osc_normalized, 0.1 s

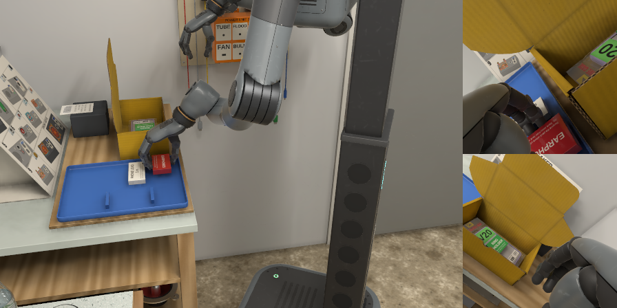R 446 -173 1041, 0 1 -100, 85 52 0, 36, tips 16 21 124, 26 73 125, 6 73 124, -15 73 121. L 415 172 838, 6 4 -100, -87 -49 -7, 45, tips 17 -15 123, 26 -77 125, 6 -77 125, -15 -76 121. Base. Camera -192 1213 1490, 31 -82 -47, -94 -35 -1

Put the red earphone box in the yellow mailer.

[0.000, 0.000, 0.000, 0.000, 0.000, 0.000, 0.26, 0.000, 0.000, 0.000, 0.000, 0.000, 0.000, 0.000, 0.000, 0.000, 0.000, 0.000, 0.000, -0.012, 0.006, 0.112, 0.000, 0.000, 0.014, 0.37, 0.000, 0.000, 0.000, 0.000, 0.000, 0.000, 0.000, 0.000, 0.000, 0.000, 0.000, 0.000, 0.000, 0.000, 0.000]
